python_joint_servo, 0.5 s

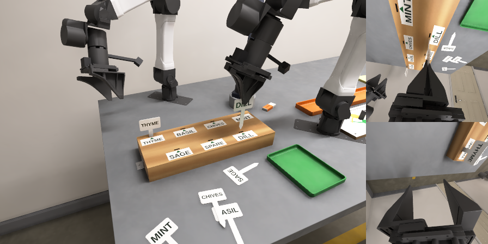R joints -19 -7 113 55 68 2, 338 -327 975, 40 25 -88, 22 91 36, 75. L joints 51 -7 105 56 94 9, 255 66 1001, 32 -29 -90, 66 75 -1, 0. Camera 801 178 1273, -74 -42 -53, -47 88 -4
right.servo_j([-0.329, -0.126, 1.971, 0.967, 1.192, 0.037])
right.gripper.move(0.075)
left.servo_j([0.889, -0.121, 1.839, 0.982, 1.635, 0.149])
left.gripper.move(0.000)

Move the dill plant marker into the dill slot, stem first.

left.servo_j([0.892, -0.127, 1.889, 0.945, 1.636, 0.154])
